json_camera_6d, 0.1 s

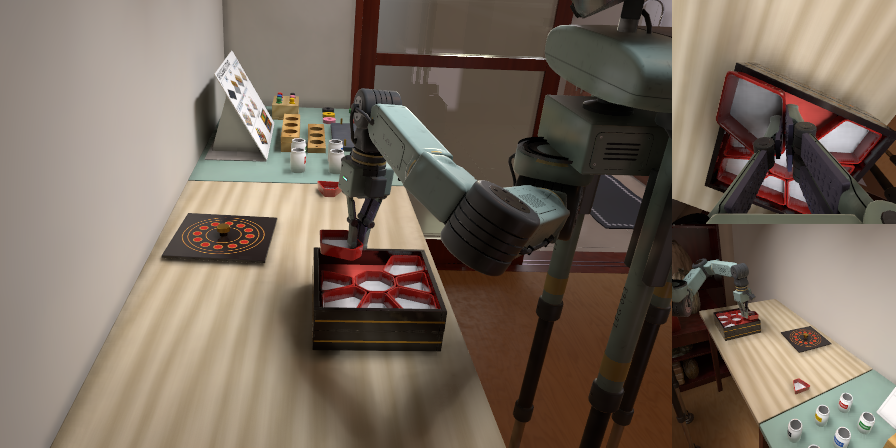R 39 26 1114, -13 91 40, 90 -6 43, 2. Base. Camera 621, 4 -90 -43
{"arm": {"position": [0.039, 0.026, 1.114], "rotation": [-0.416, -0.415, 0.809, 0.900, -0.060, 0.432], "gripper": 0.002}, "base": [0.000, 0.000, 0.000]}

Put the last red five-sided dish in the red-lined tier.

{"arm": {"position": [0.039, 0.035, 1.107], "rotation": [-0.420, -0.408, 0.811, 0.899, -0.062, 0.434], "gripper": 0.000}, "base": [0.000, 0.000, 0.000]}
